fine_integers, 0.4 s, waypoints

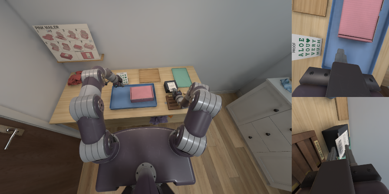R 552 -317 884, 91 7 -40, 40 3 91, 30. L 596 179 947, 19 -33 -92, -98 -5 -18, 0. Base. Camera 12 -5 1679, 52 -3 -85, -6 -100 0
55196,-31658,88426,14608,15760,10292,2978,59583,17949,94670,21309,-20871,5698,0,0,0,0

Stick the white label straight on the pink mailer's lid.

55149,-31603,88430,14615,15756,10280,0,59566,17942,94675,21302,-20868,5699,38,-9,20,0
